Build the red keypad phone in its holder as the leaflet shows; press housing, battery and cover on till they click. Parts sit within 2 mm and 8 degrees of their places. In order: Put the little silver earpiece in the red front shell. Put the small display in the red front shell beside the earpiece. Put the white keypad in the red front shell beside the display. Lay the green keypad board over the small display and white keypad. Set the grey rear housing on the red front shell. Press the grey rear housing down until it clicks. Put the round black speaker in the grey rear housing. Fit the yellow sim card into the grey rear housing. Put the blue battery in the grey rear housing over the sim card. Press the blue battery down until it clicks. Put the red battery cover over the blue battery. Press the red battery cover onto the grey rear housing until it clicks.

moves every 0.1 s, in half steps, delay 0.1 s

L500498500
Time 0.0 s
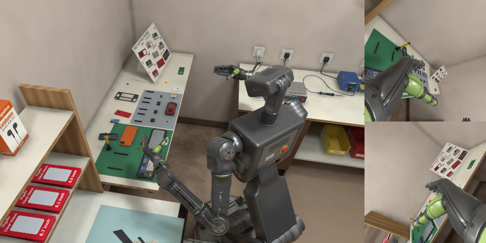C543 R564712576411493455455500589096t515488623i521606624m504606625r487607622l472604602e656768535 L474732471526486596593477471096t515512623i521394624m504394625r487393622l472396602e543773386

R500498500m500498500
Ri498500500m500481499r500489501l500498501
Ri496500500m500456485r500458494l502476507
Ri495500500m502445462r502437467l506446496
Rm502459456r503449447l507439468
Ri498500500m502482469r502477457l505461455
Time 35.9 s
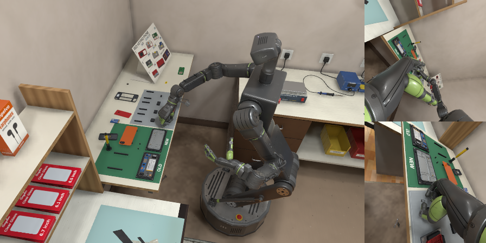C543 R485792553500600501426501433009t517530606i518564608m507544574r490540566l478539559e562733613 L546726456484473595594468507096t515512623i521394624m504394625r487393622l472396602e624771460

R504488500498572500500e504510500
R502488500500576500500
R502488502500576502500
R502490502500574502500
R502490502500572500500
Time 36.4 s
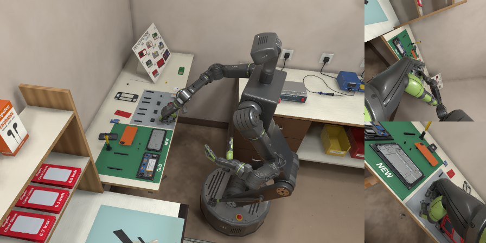C543 R486789553500600500400500496009t517530606i518564608m507544574r490540566l478539559e563735612 L546726456484473595594468507096t515512623i521394624m504394625r487393622l472396602e624770460

R502490500500562500500e479502459
R502492502500548500500
R502494502500534500500
R502498502500522498500
R502498502502512498500
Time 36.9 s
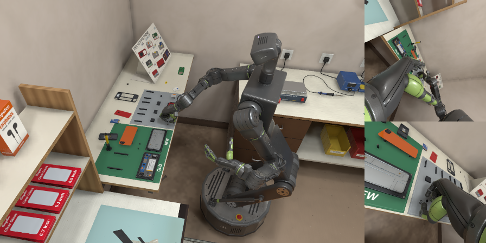C543 R486788553500600500410500543009t517530606i518564608m507544574r490540566l478539559e558737602 L546726456484473595594468507096t515512623i521394624m504394625r487393622l472396602e624771460

R502498502500506500500
R500498502
hold
R500498500500500500500
hold
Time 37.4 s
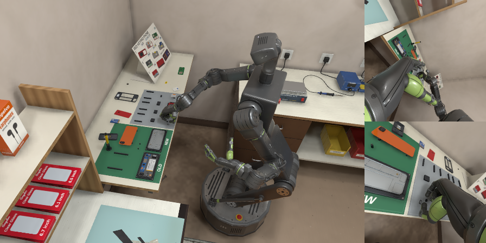C543 R486787553500600500411500546009t517530606i518564608m507544574r490540566l478539559e558737602 L547726456484473595594468507096t515512623i521394624m504394625r487393622l472396602e624771460

hold
hold
R502512504
R502524504
R502528504
R502524502
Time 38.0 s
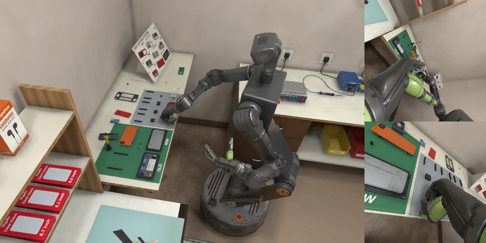C543 R486791553500600500411500546009t517530606i518564608m507544574r490540566l478539559e559738601 L547726456484473595594468507096t515512623i521394624m504394625r487393622l472396602e624771460

R502516502
R500508502
R500504502
hold
hold
hold
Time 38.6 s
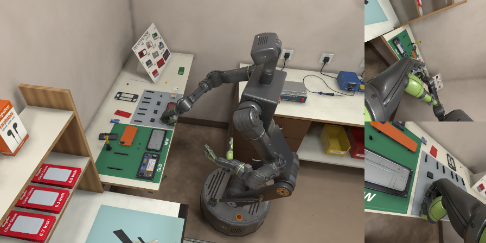C543 R486794553500600500411500546009t517530606i518564607m507544574r490540566l478539559e559741601 L547726456484473595594468507096t515512623i521394624m504394625r487393622l472396602e624771460

hold
Rt500505500i500496501
hold
Ri500496500
Ri501495500
Rt500501500
Rt500497500i500498500
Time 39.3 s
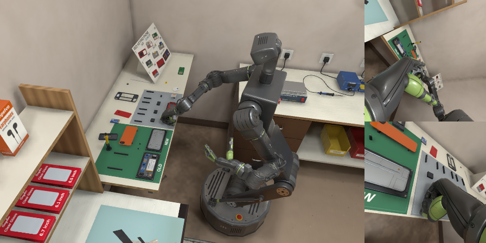C543 R486794554499600500411500546001t517535606i518559608m507544574r490540566l478539559e559740601 L547726456484473595594468507096t515512623i521394624m504394625r487393622l472396602e624771460

Rt500500499i500499499m500500499r500500499
Rt500502498i500498498m500500497r500500497l501500497
hold
Rt501503499i501497499m500500497r500500497
Rm500500497r500500497l500500498
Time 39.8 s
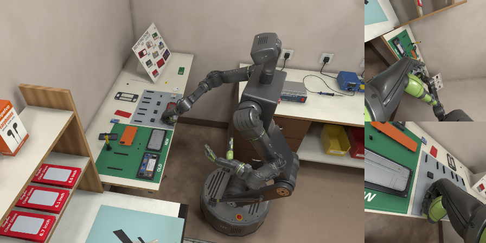C543 R486794553500600500411500546002t517534606i518558607m507544572r490540563l479539557e559741601 L547726456484473595594468507096t515512623i521394624m504394625r487393622l472396602e624771460

Rm500500497l500500498
Rt500503499m500500497r500500497l500501498
R502496502
R502488502i500496499m500500497r499501498l500501498
R500470502
